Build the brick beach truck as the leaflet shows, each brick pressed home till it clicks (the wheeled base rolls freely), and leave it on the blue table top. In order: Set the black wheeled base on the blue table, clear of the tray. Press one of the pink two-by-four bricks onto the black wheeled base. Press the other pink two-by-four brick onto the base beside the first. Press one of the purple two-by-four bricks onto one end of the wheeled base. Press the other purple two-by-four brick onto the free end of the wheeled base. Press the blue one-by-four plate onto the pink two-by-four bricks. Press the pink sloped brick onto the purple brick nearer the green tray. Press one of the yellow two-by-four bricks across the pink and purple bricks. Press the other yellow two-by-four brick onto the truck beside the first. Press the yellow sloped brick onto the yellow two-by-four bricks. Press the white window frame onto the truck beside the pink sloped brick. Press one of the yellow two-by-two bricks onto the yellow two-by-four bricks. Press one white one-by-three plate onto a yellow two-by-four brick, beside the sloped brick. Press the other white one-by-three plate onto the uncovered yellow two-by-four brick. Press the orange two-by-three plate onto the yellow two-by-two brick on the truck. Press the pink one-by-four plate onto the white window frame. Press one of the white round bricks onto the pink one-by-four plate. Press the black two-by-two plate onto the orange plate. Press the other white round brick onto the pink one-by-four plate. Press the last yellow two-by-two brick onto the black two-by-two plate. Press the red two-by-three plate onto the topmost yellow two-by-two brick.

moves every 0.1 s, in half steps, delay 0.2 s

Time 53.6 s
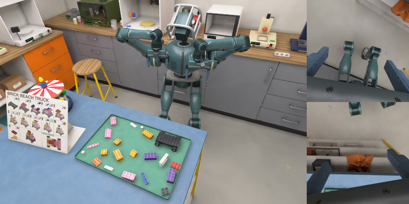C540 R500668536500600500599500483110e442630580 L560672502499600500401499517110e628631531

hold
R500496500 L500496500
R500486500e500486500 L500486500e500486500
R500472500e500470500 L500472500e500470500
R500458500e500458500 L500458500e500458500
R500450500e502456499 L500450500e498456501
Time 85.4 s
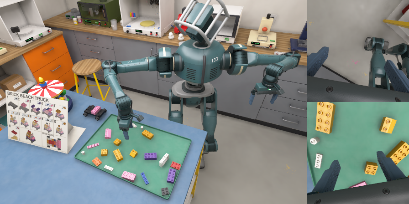C540 R458704426501600499483499401072e431645496 L647692463500600500400500499110e699653514

hold
hold
hold
R500472497
R501444488500502500500
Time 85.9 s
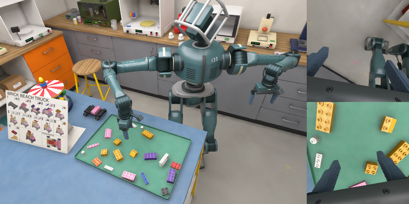C540 R458705426501600499483499401072e431645496 L647692463500600500400500499110e699652514

R504428462500516500500
R504432437500534500505
R505454420500554500500
R504476414500568500500
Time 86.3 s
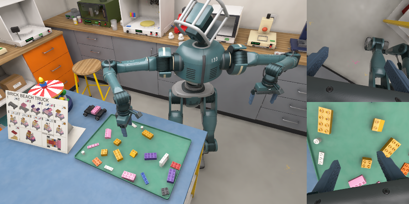C540 R459693421501600499475499403072e432643493 L647692463500600500400500499110e699652514

R504492411500576500500e538472423
R504494411499578502500
R505494410499578502500
R506496411499578502500
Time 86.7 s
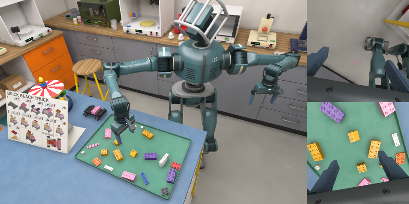C540 R459688403501600499432500426077e438637478 L647692463500600500400500499110e699652514

R505498412499578502500
R504502414499576502500
R503520418499576502500
R503542428499574502500
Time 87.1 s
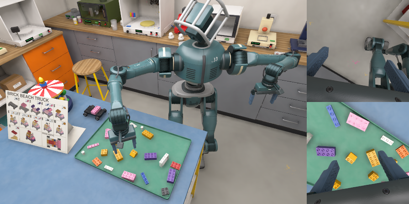C540 R461687385500600500403500475077e450634461 L647692463500600500400500499110e699652514

R501572450499566502500
R500594474499552502500
R497600490499530502500
R500586497
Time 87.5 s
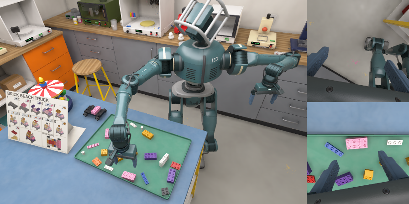C540 R462697372500600501403500525077e465640447 L647692463500600500400500499110e699652514

R500552500
R500520500500500500500
hold
hold
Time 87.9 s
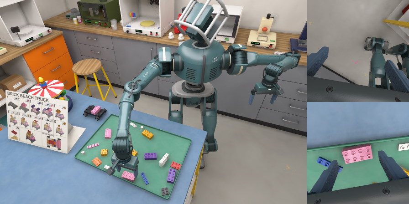C540 R461712371499600501406499533077e468648445 L647692463500600500400500499110e699652514

R500514503498500499500
R503530505498500496500
R503540505
R502538501
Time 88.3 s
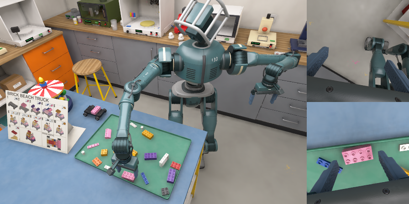C540 R462715372501600500406501533077e467650445 L647692463500600500400500499110e699652514

R501526498
R501514498
R500504500
hold
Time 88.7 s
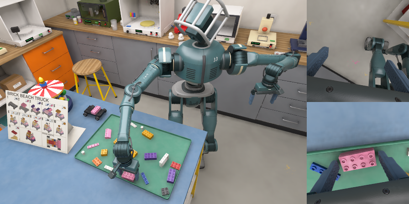C540 R462721372501600500406501534077e468653445 L647692463500600500400500499110e699652514

hold
R500500500500500500474
hold
hold
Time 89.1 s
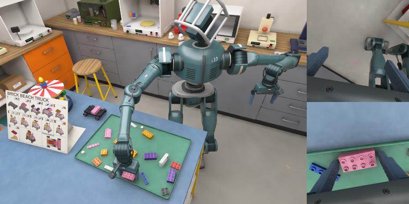C540 R462721372501600500406501534077e468653445 L647692463500600500400500499110e699652514

hold
hold
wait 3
R500482500
R498466503500502500500
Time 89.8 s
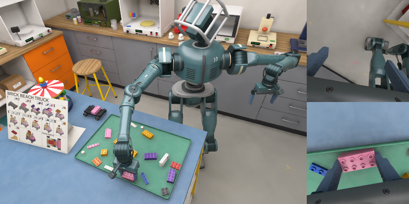C540 R462721372501600500406501534062e468653445 L647692463500600500400500499110e699652514

R487456526500506500500
R474460556500510500500e424456555
R465472580500520500500
R463484593501530498500
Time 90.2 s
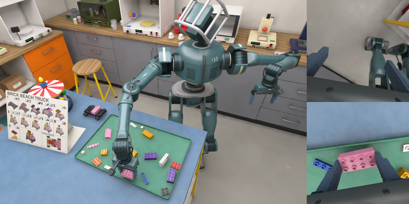C540 R460714375501600500407501536062e459646451 L647692463500600500400500499110e699652514

R464492594501536498500
R464492591501536498500
R462494590501536498500
R461494589501538498500
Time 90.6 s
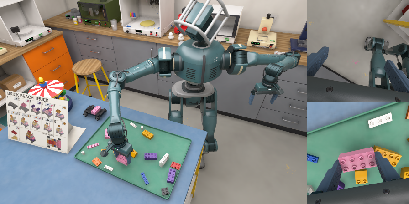C540 R454711391501600499415501552062e445643465 L647692463500600500400500499110e699652514

R462494587503538500500
R461492586502536501500
R459492585500536500500
R456492585500538500500
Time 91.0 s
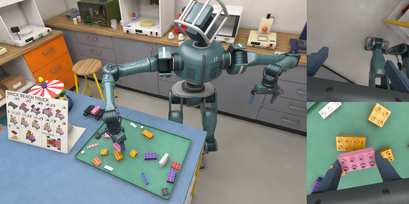C540 R445710410501600500432501574062e435643484 L647692463500600500400500499110e699652514

R452492584503538500500
R451492581503536500500
R450494580502536501500
R446494582500538500500e503530584
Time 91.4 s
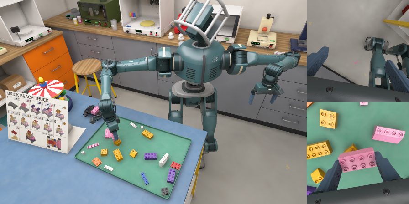C540 R435708430501600500458501591062e429648507 L647692463500600500400500499110e699652514

R445494579500536500500
R444494578502536501500
R442492577502538501500
R442492574502538501500
